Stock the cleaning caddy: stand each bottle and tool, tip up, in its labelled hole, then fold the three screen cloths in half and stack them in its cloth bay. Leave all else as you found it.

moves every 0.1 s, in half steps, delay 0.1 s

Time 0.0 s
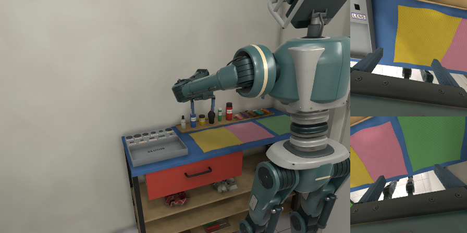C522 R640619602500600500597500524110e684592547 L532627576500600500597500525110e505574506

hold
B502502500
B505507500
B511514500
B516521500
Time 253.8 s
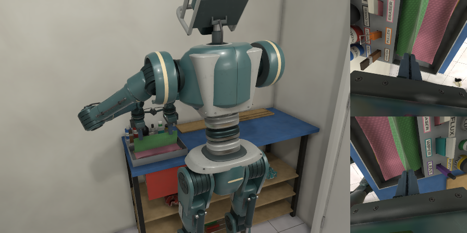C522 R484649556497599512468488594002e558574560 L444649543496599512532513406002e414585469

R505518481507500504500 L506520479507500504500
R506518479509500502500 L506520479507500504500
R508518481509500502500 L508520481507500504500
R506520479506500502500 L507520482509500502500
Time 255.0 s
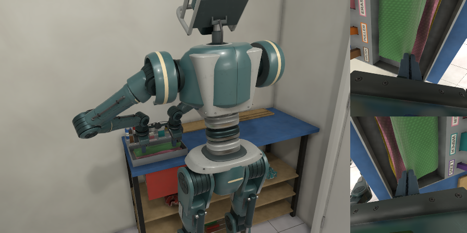C522 R488661544490596528469470590002e558582556 L448661530490595528530530409002e413586455

R504514485506500502500e492504494 L504514485504500501500
R503510490 L503510490504500501500
R502506494502500501500 L501508493
L501504498502500501500
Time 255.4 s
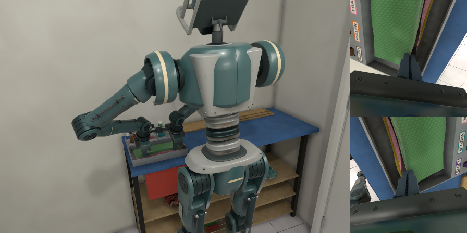C522 R489664541489594532470466589002e557583555 L449664527489594532530534411002e414587452

hold
L500500500
hold
R500500500500500500514 L500500500500500500514
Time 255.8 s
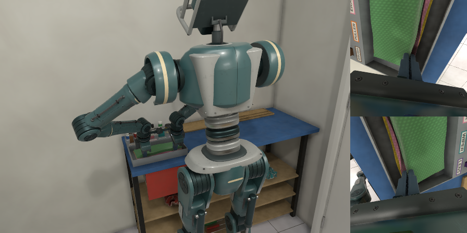C522 R489665541489594532470466589002e557584555 L449665527489594533530534411002e414587452

hold
hold
hold
hold
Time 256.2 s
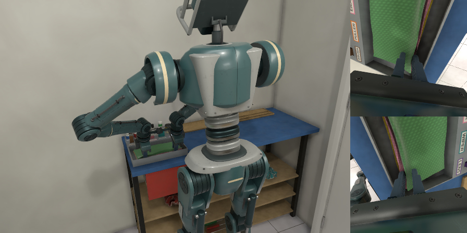C522 R489665541489594532470466589016e557584555 L449665527489594533530534411016e414587452

hold
R500496497 L500496497
R501494496 L501492496
R502488491 L502488491
R502484491 L503486490
R504480493 L503482490
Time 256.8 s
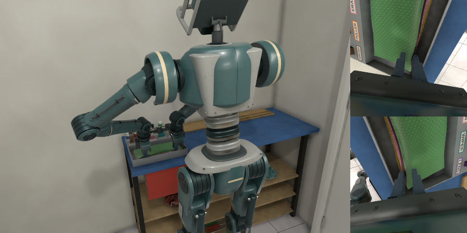C522 R490663539489594532470466589016e557583555 L449663526489594533530534411016e413586451

R504478493 L502478491
R502476494 L502476494
R501476496 L503476497
R500478497 L501478498
